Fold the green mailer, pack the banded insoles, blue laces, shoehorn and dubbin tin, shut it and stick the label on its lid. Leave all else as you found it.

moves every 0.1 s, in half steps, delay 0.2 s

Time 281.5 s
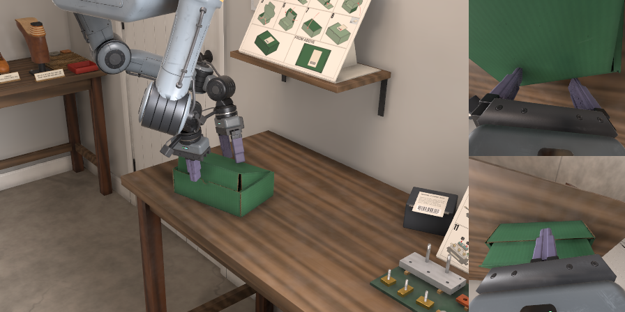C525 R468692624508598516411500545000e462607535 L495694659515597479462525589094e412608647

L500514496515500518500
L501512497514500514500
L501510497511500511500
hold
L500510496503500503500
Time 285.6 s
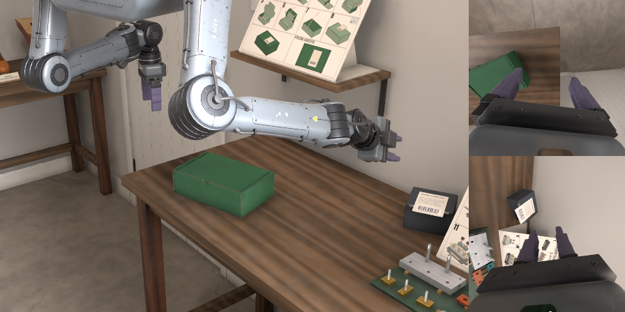C525 R597645571565546561515414548036e487593495 L433657677500600500460500592094e381609603

R522496492
hold
hold
hold
hold
hold
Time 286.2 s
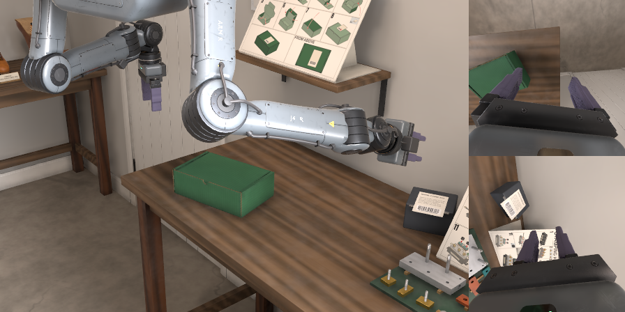C525 R603643568567541562519410540036e490594496 L433657677500600500460500592094e381609603

R498500501
hold
R498502501
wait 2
R500502500 L500502500
R500510500e501510497 L500510500e501510497
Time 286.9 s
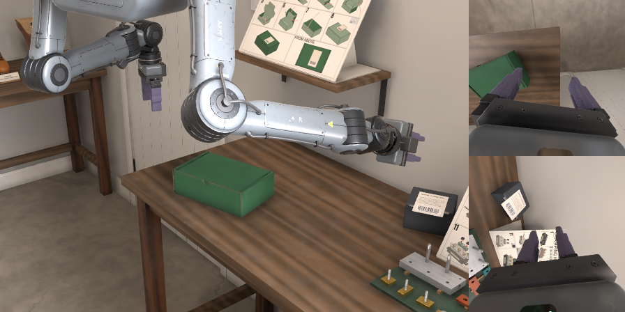C525 R603644568567541562519410540036e490594497 L433657677500600500460500592094e381609603

R500522500e501522497 L500524500e501524497
R500534500e499534498 L500534500e499536498
R500544500e501542502 L500544500e497540499
R500550500e501544504 L500550500e497540499
R500546500e501542502 L500546500e497540499
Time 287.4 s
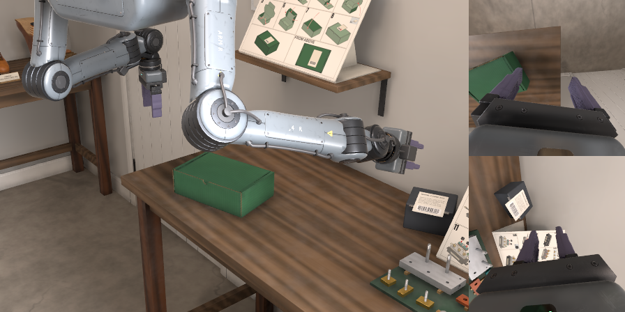C525 R603651568567541562519410540036e490601497 L433664677500600500460500592094e381615603

R501542502e500540500 L500542500e499540498
R501538502e500540500 L500538500e499540498
R500538500e500540500 L500538500e499540498
R500540500e500540500 L500540500e500540500
R500540500e500540500 L500542500e500540500
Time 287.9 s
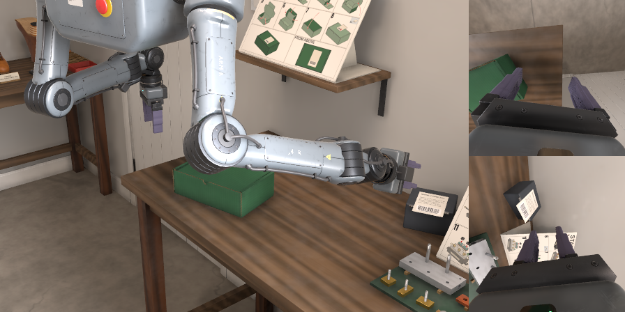C525 R603663568567541562518410540036e490612497 L433676677500600500460500592094e381627603

R500538500e500540500 L500540500e500540500
R500538500e499540498 L500538500e499540498
R500538500e499540498 L500538500e499540498
R500540500e500540500 L500540500e500540500
R500538500e500540500 L500538500e500540500
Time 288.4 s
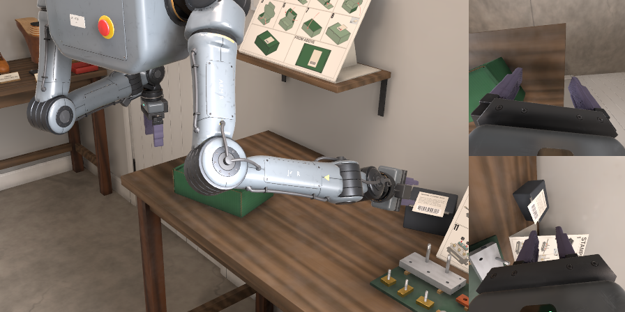C525 R603674568567541562519410540036e490623497 L433687677500600500460500592094e381638603

R500536500e499540498 L500536500e502540499
R500530500e499538496 L500530500e504540499
R502518499e499526496 L500518500e502530499
Re499510498
R500502500
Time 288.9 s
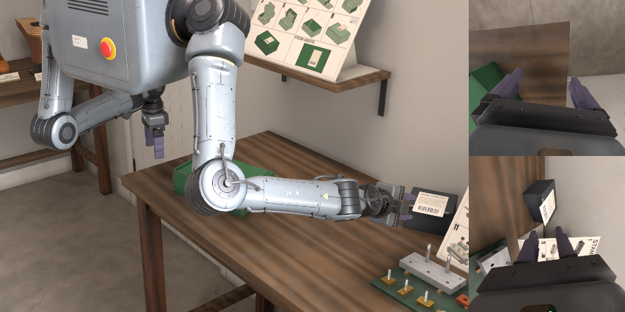C525 R603683568567541562518410540036e490633496 L433696676500600500460500592094e382648603

hold
hold
L500502500
R502506506504500499500
R510522522514500493500
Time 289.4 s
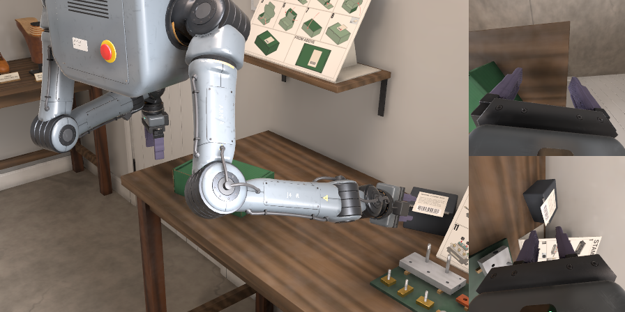C525 R603683568567541562518410540036e490633496 L433696676500600500460500592094e381648603

R520538542524500489500
R533546560527500488500
R544542565526500488500
R543532558518500491500
R537520546511500494500
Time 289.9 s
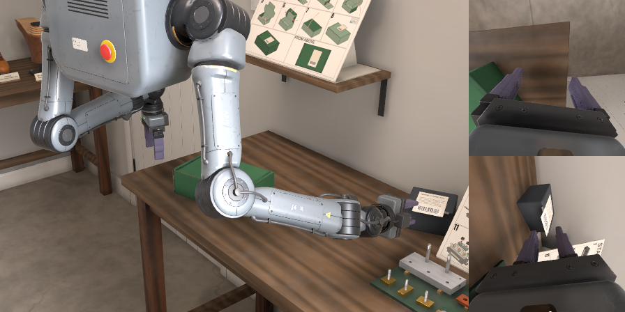C525 R610692580569522569510403521036e497643511 L433696677500600500460500592094e381648603

R529512532
R522506519500500500464
R511502511
R501502504
hold
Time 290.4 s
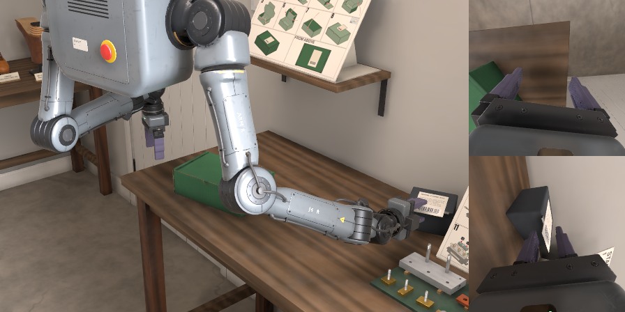C525 R617695589570516570507402516036e505645519 L433696677500600500460500592094e381648603

hold
hold
hold
hold
hold
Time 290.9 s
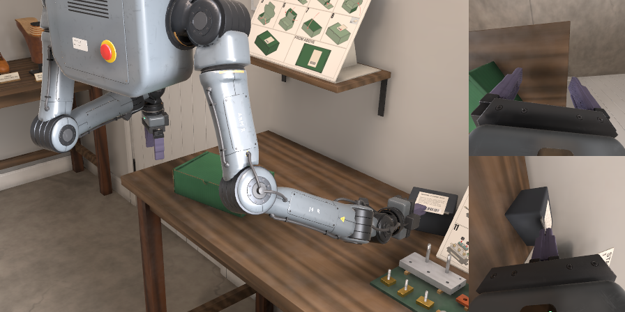C525 R617695589570516570507401516000e505645519 L433696677500600500460500592094e381648603

hold
Re505496492
Re515488477
Re522482468
Re528478466
Re532476467
Re534474470
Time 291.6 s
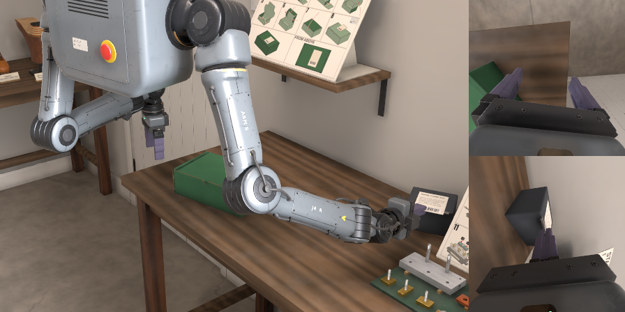C525 R617695589570515570506401515000e509642514 L433696676500600500460500592094e381648603

Re535474474
Re538474477
Re540474481
Re542474486
Re543474490
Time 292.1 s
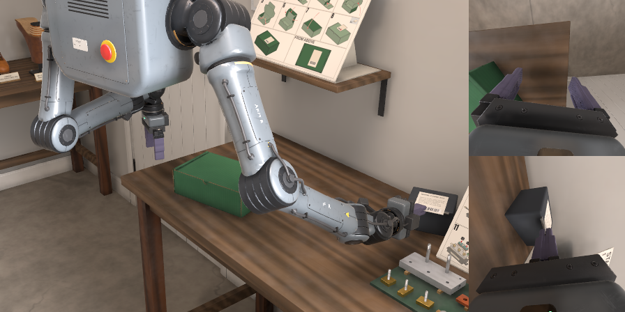C525 R617695589570516570506401515000e518635507 L433696676500600500460500592094e382648603

Re542474493
Re542474497
Re543474501
Re542476503
Re541478506
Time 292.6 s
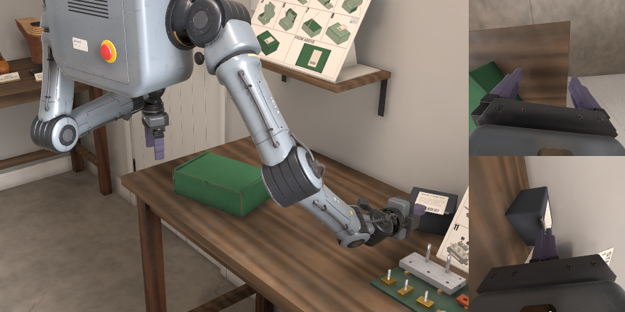C525 R617695589570516570507401515000e529629506 L433696677500600500460500592094e381648603

Re539478507
R500494496
R496482491
R490462480e516460468
R483444472502500499500e518444457
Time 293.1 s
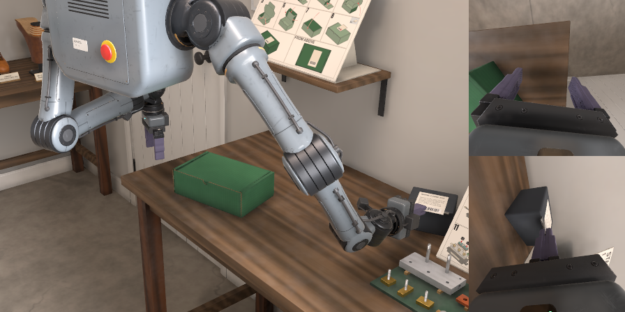C525 R617694589570516570507401516000e536623505 L433696677500600500460500592094e382648603

R478434470
R474436469504500499500
R473456474
R473476480
R472488487
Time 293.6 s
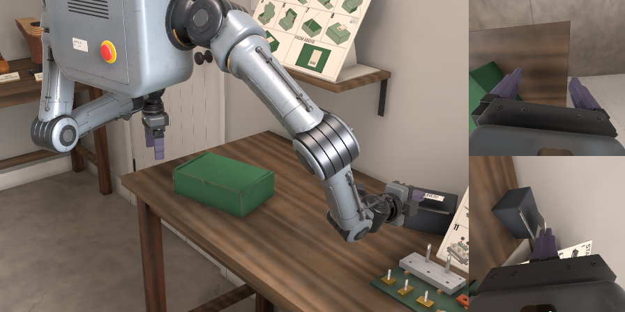C525 R611679581570515570507401514000e540607494 L433696676500600500460500592094e382648603

R469490490502500499500
R463490493
R458490497502502499500
R453492500
R449492506501502502500
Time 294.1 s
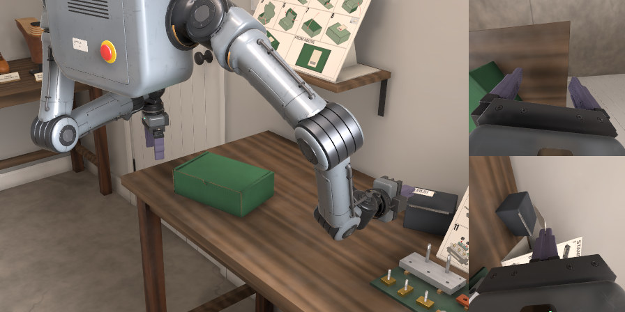C525 R602675577570514570506401513000e539603491 L433696676500600500460500592094e382648603

R444492510
R441492514502502499500e488508496
R436494518
R434494523500502500500
R428496525500504500500
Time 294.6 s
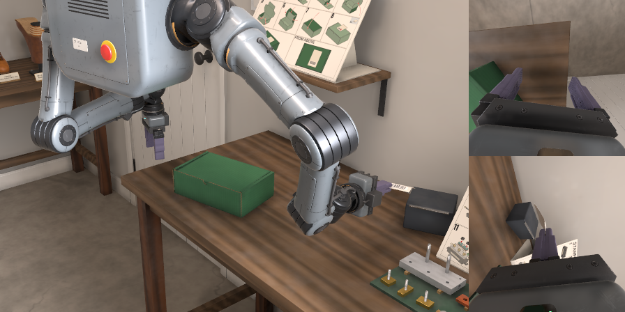C525 R589673579572514568507401513000e537603489 L433696676500600500460500592094e381648603

R425496528
R419496535500502500500
R416494538500504500500
R414496543
R409498547502504499500e439558519
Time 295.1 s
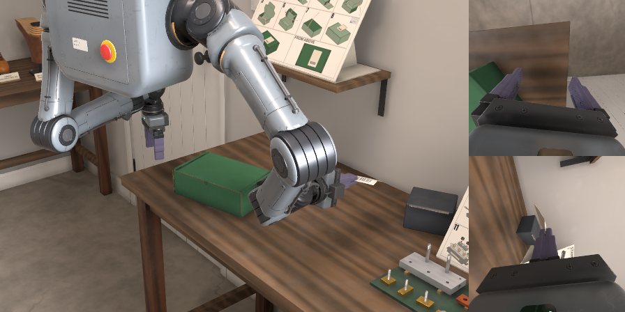C525 R566671588574514566508401512000e524615488 L433696676500600500460500592094e381648603

R406496550
R401498554500504500500
R398498558500504500500
R394498563500504500500
R392498566500504500500
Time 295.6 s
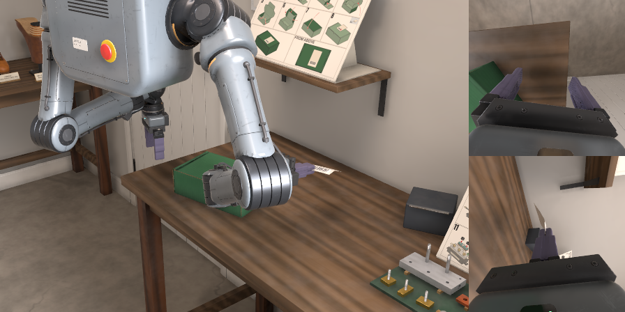C525 R540671601577514563508401512000e503631495 L433696676500600500460500592094e381648603

R389498569500506500500
R385500575499506498500
R382500578499504498500
R386500577500504500500
R393500574500504500500e410508589
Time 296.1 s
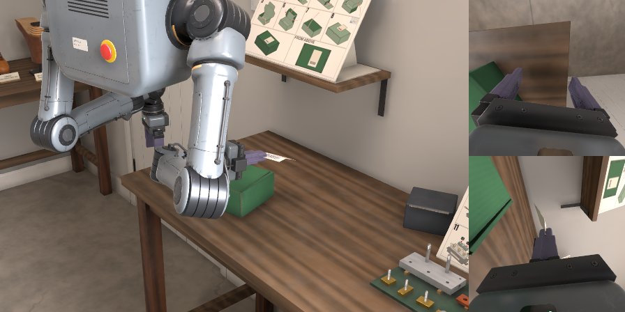C525 R509670620580513559508401512000e473643515 L433696677500600500460500592094e381648603

R411500565500504500500e426502581
R432498551500504500500e449500568
R461500527e478500543
R488500509
hold
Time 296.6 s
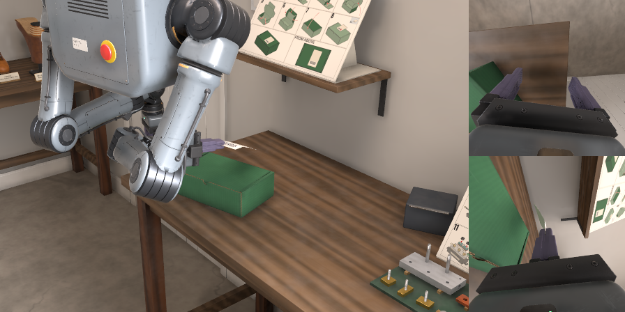C525 R484670637582513555508401511000e455644534 L433696677500600500460500592094e381648603

hold
hold
hold
R500504500 L500504500
R500518500e500516500 L500516500e499516498
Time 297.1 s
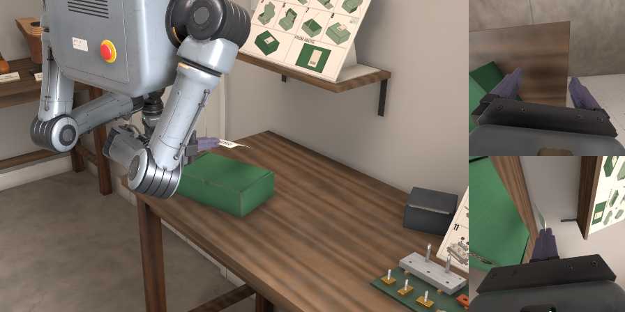C525 R484670638582513555508401511000e455644534 L433696677500600500460500592094e381648603

R500532500e500534500 L500532500e499534498
R500538500e499542498 L500538500e501542497
R500534500e499538498 L500532500e502538499
R500520500e500524500 L500520500e500524500
R500506500
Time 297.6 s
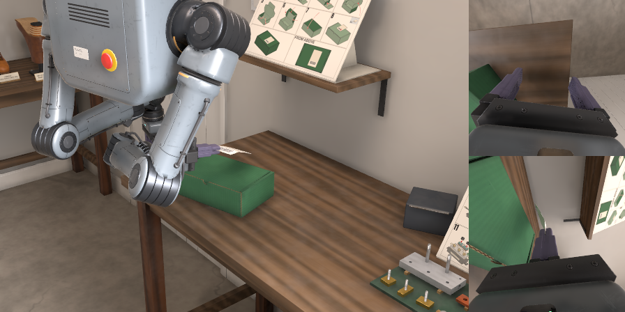C525 R484677638582513555508401511000e455651534 L433703677500600500460500592094e382656603

hold
hold
L500502500
hold
R497512499
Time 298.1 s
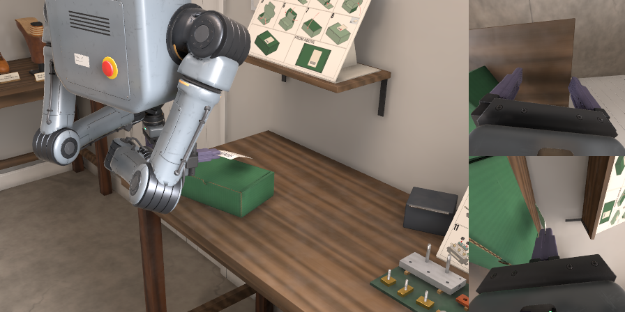C525 R484679638582513555508401511000e455652534 L433705677500600500460500592094e381657603

R496530495499500503500e501502504
R495542491497500503500e507504506
R495542491496500501500e507504508
R495534493496500501500e507504508
R496526495
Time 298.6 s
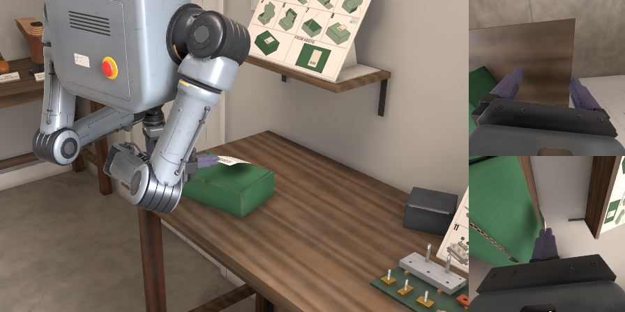C525 R483685636582515555509401513000e456653536 L433705677500600500460500592094e381657603

R497520497
Re507504506
R500500500
R503492503
R503492501500500500512e495496493
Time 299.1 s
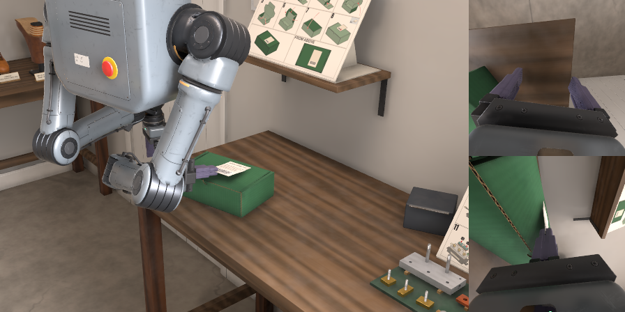C525 R482691635582516555510401514000e457654537 L433705677500600500460500592094e381657603

R500496500
hold
hold
hold
hold
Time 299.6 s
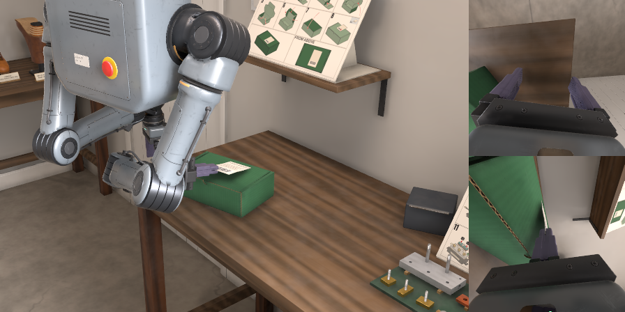C525 R482689636582516555510401514004e457653536 L433705677500600500460500592094e382657603

R493498492
R483496477
R472494459497500503500e480482463
R465490451494500507500e469472452
R470490460493500505500e477478462
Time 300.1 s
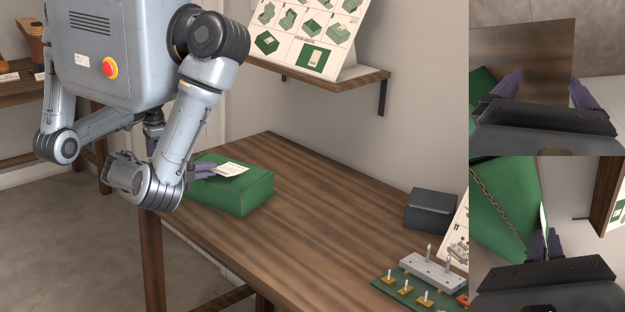C525 R480689632582516555510402514012e454651532 L433705677500600500460500592094e382657603

R487494482496500501500e491490482
hold
hold
hold
hold
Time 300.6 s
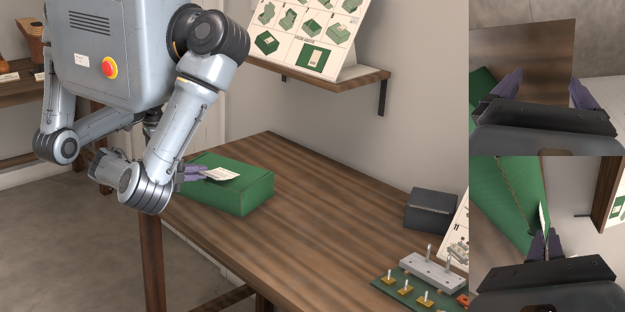C525 R475687626581521554513403518012e451648527 L433705677500600500460500592094e382657603

Le491500504
Le475500514
Le468500523
Le465500526
Le466500530
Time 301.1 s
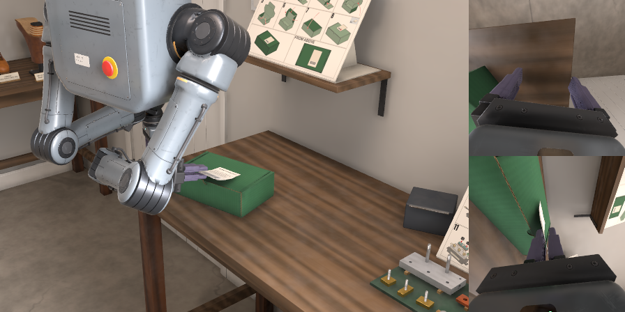C525 R475687626581521554513402518012e451648527 L433705676500600500460500592094e377657606

Le470500533
Le473500536
Le474498538
Le477498541
Le480498544
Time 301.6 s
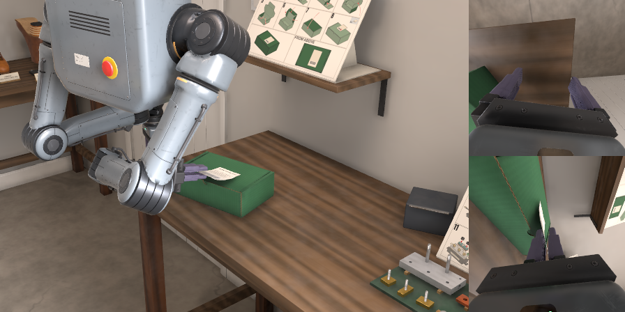C525 R475687626581521554513402518012e451648527 L433705676500600500460500592094e369657615

Le481498546
R500500500500500500488 L506494504502504493460e494500524
L521480511505514479460
L538466511509522467460
L552458508511528460500
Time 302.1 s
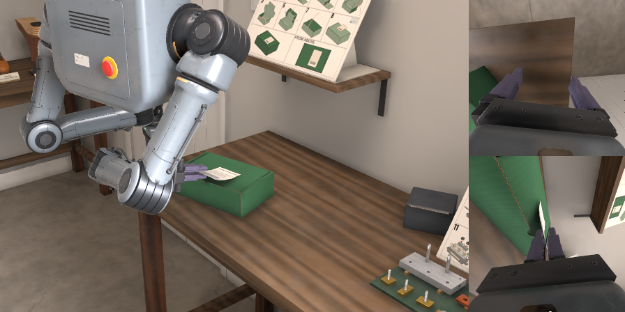C525 R475687626581521554513402518012e451648527 L434704678504600501463501593094e368657619

R502500499 L560456505512528463460e622498409
L564456493510520475460e566496465
L566458482506514487460e510500503
L570460470502510495460e479506525
R501498502 L579464455500508496460e471510541
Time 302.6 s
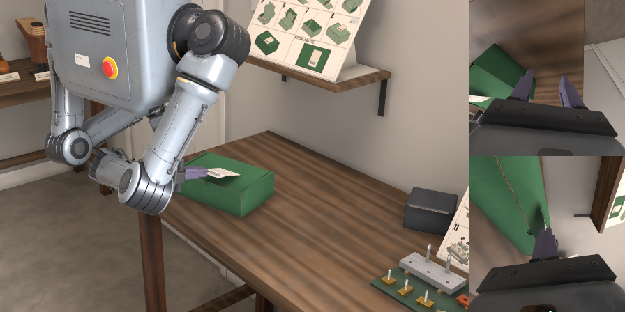C525 R476687626581521554513402518000e451648527 L449692678534594505484501599054e389657602

R508486510503500497500e496498500 L584472449500508496460
R517478522507500495500 L585480449500506496471
R530484540507500495500e518516525 L584490451500506496500
R539496552507500495500e528524541 L585498453499508496500
R530514540502500499500e525520538 L588500454499508496500
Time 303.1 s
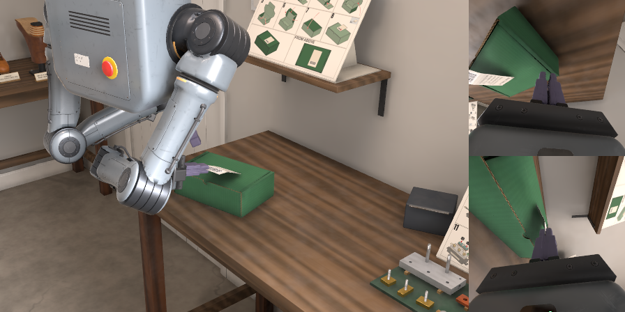C525 R478684629582518555511402515000e452650530 L471685665538593504492499600000e385660615

R513528518e515512524 L583504454500508494500
R501530502e509506514 L577510454500508494500
R496522495e507504508 L569512457499506496500
R499510496 L558510467499506498500
L541510478501504497500
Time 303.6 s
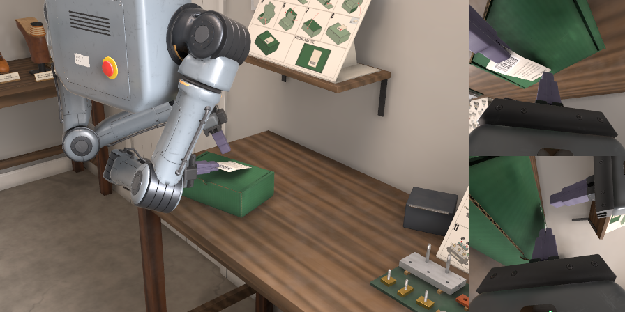C525 R483689636582516555510401514000e456653536 L494686653541591500499500600000e397661617

L519506489
hold
hold
hold
R500500500
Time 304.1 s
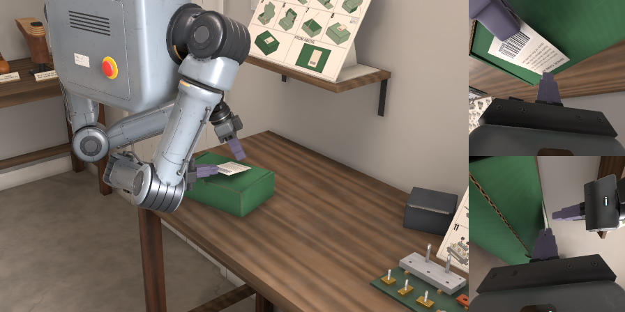C525 R483690635582516555510401514000e457653536 L501688649542591500501500600000e401660615

hold
hold
hold
Le496500495
L501508502
L503524501
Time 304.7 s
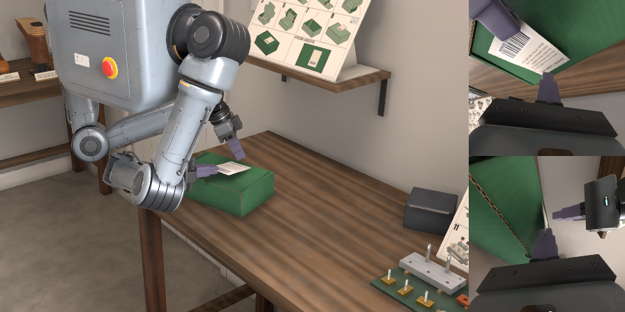C525 R483690636582516555510401514000e456653536 L501688649543590500501500600000e400660615

R500500500500500500512 L504530499
R502500499 L502528499e499496475
R503498501 L500518500e495498487
R501498502 L499510503e495498493
Le499500496
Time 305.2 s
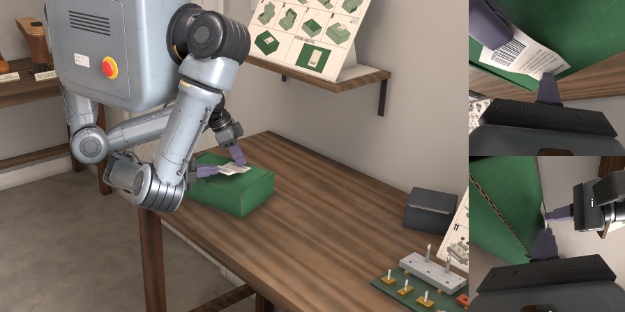C525 R483690636582516555510401514001e457653536 L502693649543590500501500600000e401659609

hold
R500500500500498500500
R497498499500494500500e504498483
R494498489501488502500e507494463
R486498475501482502500e513490437
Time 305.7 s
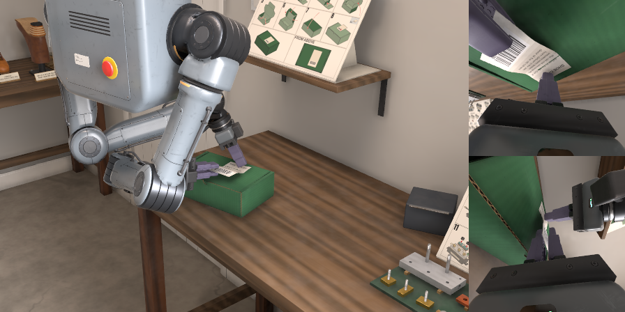C525 R483690636581516557510401514012e457653535 L502693649543590500501500600000e401659609

R481492454500480504500e517482415 L498508501
R481486437496478508500e530476399
R494480421492478514500
R521472407484478519500
R546464400480480520500
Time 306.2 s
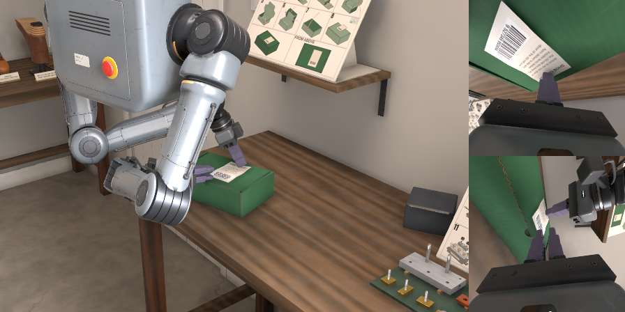C525 R479687622567524570514403519012e465648511 L502693649543590500501500600000e401659608

R562460402481484522500
R556468428485488516500e603442427
R530482465
hold
hold
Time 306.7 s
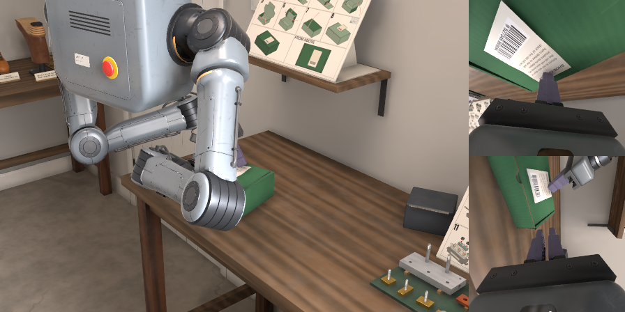C525 R492679601552544573525410536012e491633487 L502693649543590500501500600000e400659609

hold
L498496501
L493486494
L477486468
L461498446
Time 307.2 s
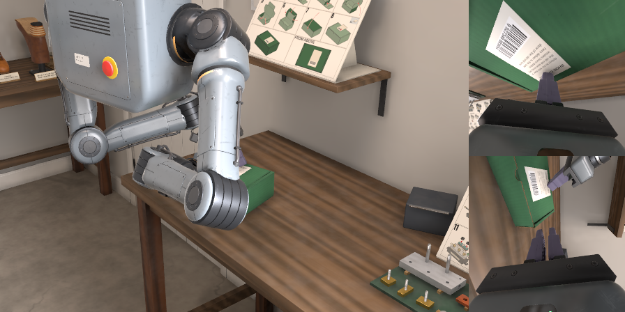C525 R492679601552544573525410536012e490634487 L501692649543590500501500600000e400659610

L470512460
L491520486
L502514499
hold
L499496498
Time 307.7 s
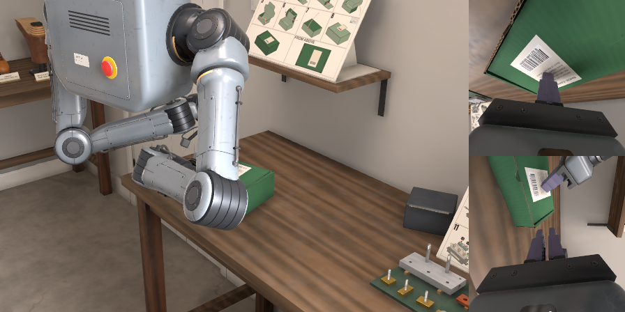C525 R492678601552543573525410536012e490634487 L496694641543590500501499600000e391659609

L495486493
L478486470
L462498450
L471512462
L491520486
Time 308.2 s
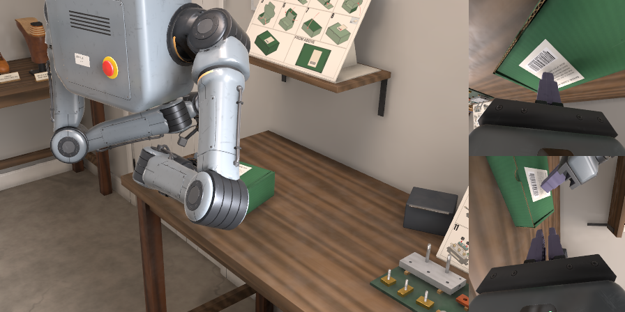C525 R492679601552543573525410536012e490634487 L491692635543591500501499600000e384660615

L502516499
L502504499
L500490500
L500474500
R501500502501500502500 L500476500
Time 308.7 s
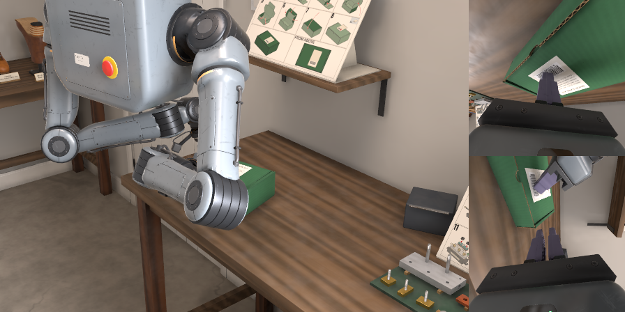C525 R491679601552544573525410536012e490634487 L490693633543591500501500600000e382659614

hold
hold
R499500498
L501500502
hold
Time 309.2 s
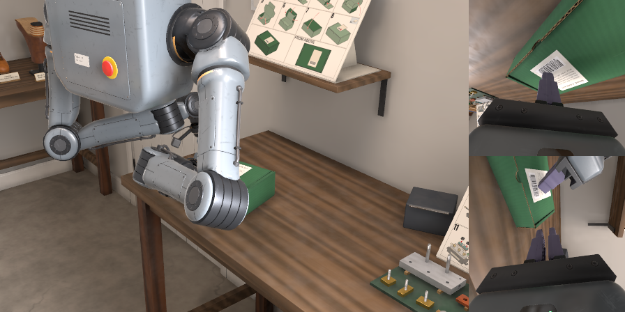C525 R492679601552544573526410535012e491634487 L490690633543590500501500600000e382660618

hold
hold
hold
hold
hold
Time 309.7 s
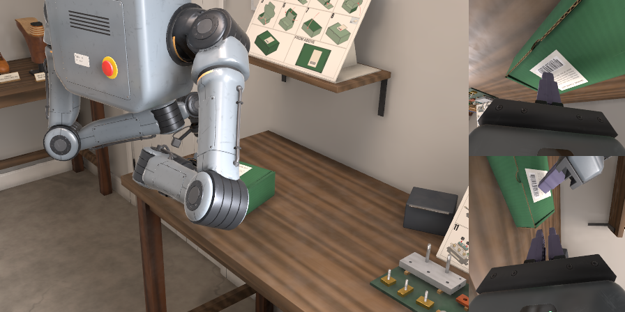C525 R491679601552544573526410535012e491634487 L490690634543591500501500600000e383660618

hold
hold
hold
hold
hold
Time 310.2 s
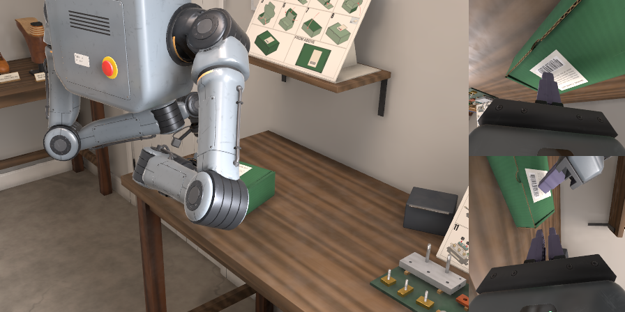C525 R491679601552544573526410535012e491634487 L490690634543590500501500600000e383660618

hold
hold
hold
hold
R503498497500500500538 L486474514500500500540
